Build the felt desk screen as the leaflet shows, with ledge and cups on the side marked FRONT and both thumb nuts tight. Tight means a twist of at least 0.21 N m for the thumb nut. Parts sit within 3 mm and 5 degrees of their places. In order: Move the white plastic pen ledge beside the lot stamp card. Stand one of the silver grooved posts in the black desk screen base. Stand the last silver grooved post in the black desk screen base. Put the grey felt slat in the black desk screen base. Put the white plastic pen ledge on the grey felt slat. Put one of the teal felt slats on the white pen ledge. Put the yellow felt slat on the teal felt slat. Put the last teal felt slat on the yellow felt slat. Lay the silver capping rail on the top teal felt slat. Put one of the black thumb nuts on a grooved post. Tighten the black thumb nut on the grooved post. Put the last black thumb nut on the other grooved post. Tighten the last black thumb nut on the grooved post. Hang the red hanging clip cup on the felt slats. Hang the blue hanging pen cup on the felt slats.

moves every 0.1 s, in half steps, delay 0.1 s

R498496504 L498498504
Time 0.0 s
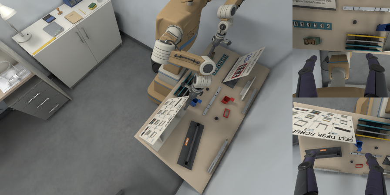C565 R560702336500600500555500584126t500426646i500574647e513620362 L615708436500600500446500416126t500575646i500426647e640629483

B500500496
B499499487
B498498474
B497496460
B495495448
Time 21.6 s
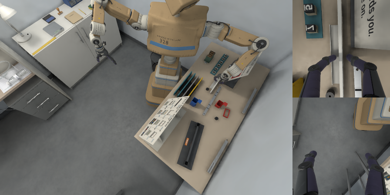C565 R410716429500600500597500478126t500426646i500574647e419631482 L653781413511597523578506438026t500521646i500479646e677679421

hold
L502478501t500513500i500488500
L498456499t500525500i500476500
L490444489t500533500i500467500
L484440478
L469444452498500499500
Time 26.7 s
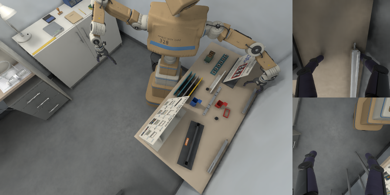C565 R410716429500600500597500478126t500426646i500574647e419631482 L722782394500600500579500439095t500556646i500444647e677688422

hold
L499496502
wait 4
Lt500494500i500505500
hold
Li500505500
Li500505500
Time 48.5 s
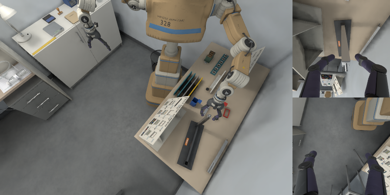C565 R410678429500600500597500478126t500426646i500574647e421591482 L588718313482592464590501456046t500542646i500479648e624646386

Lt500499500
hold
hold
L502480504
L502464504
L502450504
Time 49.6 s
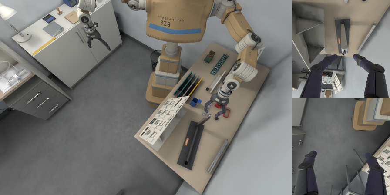C565 R410678429500600500597500478126t500426646i500574647e421591482 L590703317482591464590501457040t500540646i500483647e632640387

L517488530
L510492521
hold
hold
hold
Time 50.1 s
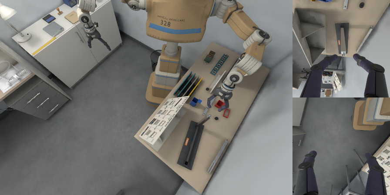C565 R410678429500600500597500478126t500426646i500574647e421591482 L593701322482592464590501456040t500540646i500484647e637638389

hold
B500500499
B504498498
B511496496
B518493494
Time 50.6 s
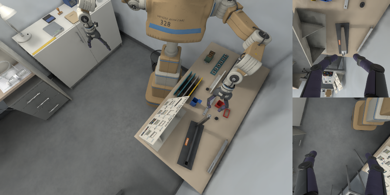C565 R409677429500600500597500477126t500426646i500574647e420591482 L592700321481591464590501456040t500540646i500484647e637638388

B525491491
B531488489
B535486487
B539485486
B541485486
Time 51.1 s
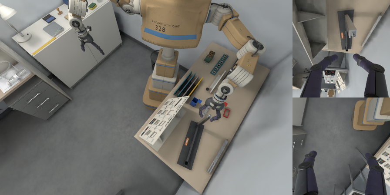C565 R398678420500600500596500473126t500426646i500574647e412591473 L576701305480592465588501452040t500540646i500484647e625638372

B541484486
B538485486
B535486487
B531488489
B526490491
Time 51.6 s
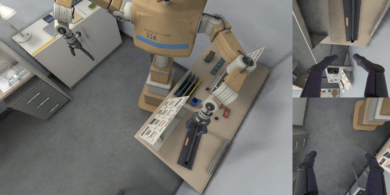C565 R382678410500600500595500469126t500426646i500574647e399591463 L554701286479592466586501448040t500540646i500484647e607638351

B519493493
B511496496
B506498498
B506498498
B512497496
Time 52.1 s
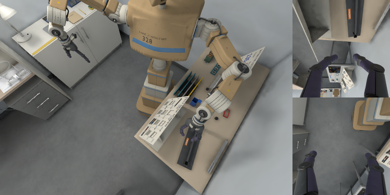C565 R377677407500600500594500467126t500426646i500574647e393591458 L547700279478592466585501447040t500540646i500484647e599638341

B520495493
B526493491
B532491489
B536490488
B538490487
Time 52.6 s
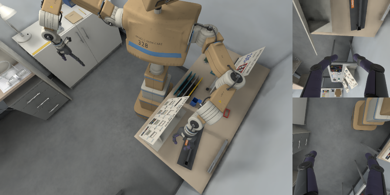C565 R368678399500600501593500464126t500426646i500574647e387591450 L534701267477592467583501444040t500540646i500484647e588638329

B540489486
B541489485
B539490486
B535490488
B530491490
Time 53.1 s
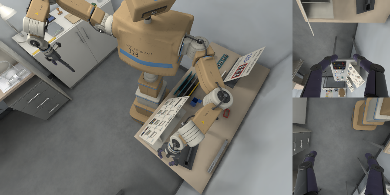C565 R353678389500600500591500459126t500426646i500574647e376591440 L512701249475592469580501440040t500540646i500484647e571638308

B525493491
B518496493
B511497496
hold
hold
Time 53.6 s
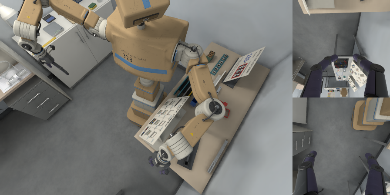C565 R346678385500600500590500457126t500426646i500574647e369591435 L501701240474592469578501438040t500540646i500484647e560638296

hold
hold
hold
hold
hold
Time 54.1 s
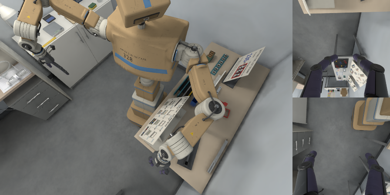C565 R346678385500600500590500457126t500426646i500574647e369591434 L502701241474592469578501438040t500540646i500484647e560638296

hold
L514500507501492503500t500491500i500490500
L526504512505484504500t500503500i500474499e522494504
L539510514508476507500t500517500i500463500e533492503
L551512519510470508500t500521500i500469499e542496507
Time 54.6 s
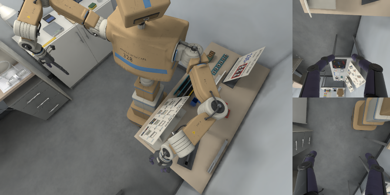C565 R346678385500600500590500457126t500426646i500574647e369591434 L505701242475592469583504444052t500538646i500470647e563638297

L556514523511466510500i500481499
L556514521513464511500
L556516521513464511500
L556516521511464510500
L558514521512464509500
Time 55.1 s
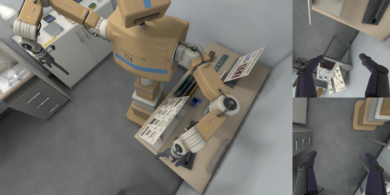C565 R347678385500600500590500457126t500426646i500574647e369591434 L521706248476592470596518479095t500557646i500445647e579640301

L558514523512466509500
L558514523511464510500
L560516522511464510500
L558516521512464509500
L558516521512464509500
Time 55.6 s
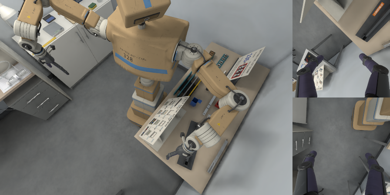C565 R347678385500600500590500457126t500426646i500574647e369591434 L536711253478593472595527513096t500557646i500445646e591643308

L558516523512464509500
L556514523511464510500
L556514523509464510500
L556514521510464508500
L556514521512462509500
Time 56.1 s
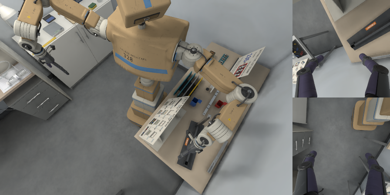C565 R347678385500600500590500457126t500426646i500574647e369591434 L550715258479594474584532544096t500557646i500445646e600643314

L556514521512462509500
L554514522510464508500
L556514523510464508500
L554512522510464508500
L554512520508464507500
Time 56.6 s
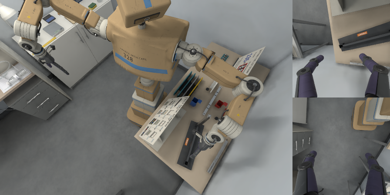C565 R347677385500600500590500457126t500426646i500574647e369591434 L566720264480595476559531575096t500557646i500445646e609642324

L554514522508462507500
L554514522510462508500
L556514523510462508500
L556514523508464507500
L554514520508464507500
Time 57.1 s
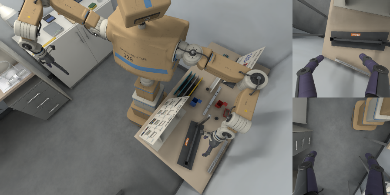C565 R347677385500600500590500457126t500426646i500574647e369591434 L581725269481596477527527593096t500557646i500445646e615639332

L554514520508464507500
L556514523508462507500
L556514523508462507500
L558514523509462505500
L558514523509464505500
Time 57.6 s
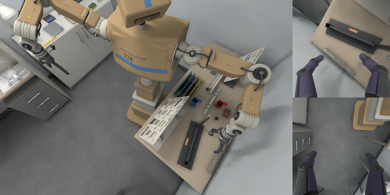C565 R347677385500600500590500457126t500426646i500574647e369591434 L596730274483596479491520598096t500557646i500445646e617636337

L558514523508464507500
L556514521508462507500
L556514523509462505500
L554514522509464505500
L556514523507462505500
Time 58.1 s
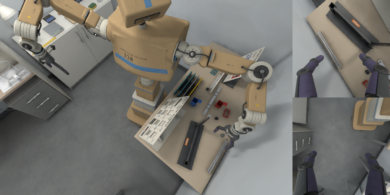C565 R347677385500600500590500457126t500426646i500574647e369591434 L611734280484597481457510590096t500557646i500445646e619635339

L556514523507462505500
L554514522507462505500
L550512520507464505500
L544510518507468505500
L535508515505474504500
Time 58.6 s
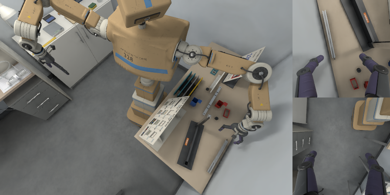C565 R347677385500600500590500457126t500426646i500574647e369591434 L626739285485597483429502571096t500557646i500445646e619636339

L524506511504482501500
L512500507500490500500
L505498504
L501496504500500500500
hold
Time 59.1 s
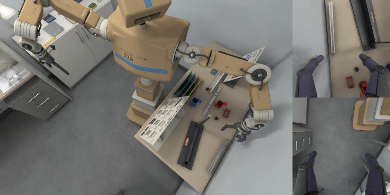C565 R347677385500600500590500457126t500426646i500574647e369591434 L629740286486597483423500564096t500557646i500445646e618637339

hold
hold
hold
L497496501
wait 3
R499502504 L499500502
